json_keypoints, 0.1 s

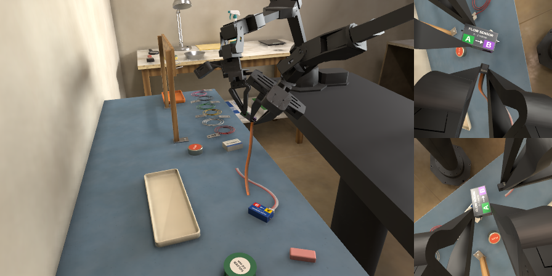R 407 -11 125, -10 30 -95, 27 93 26, 24. L 390 48 117, 46 -32 -83, -75 35 -56, 11. Camera 564 725 418, -7 -89 -45, -99 10 -4
{"right": {"points": [419.3, -46.8, 238.7, 401.1, -31.7, 119.0, 412.8, 9.2, 130.5]}, "left": {"points": [334.2, 87.3, 215.6, 377.9, 53.9, 107.8, 401.4, 43.0, 125.2]}}

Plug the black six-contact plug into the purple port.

{"right": {"points": [419.3, -46.7, 238.7, 402.4, -27.0, 120.3, 411.5, 4.6, 129.2]}, "left": {"points": [332.3, 79.1, 213.8, 380.5, 46.1, 108.5, 396.1, 38.7, 120.0]}}
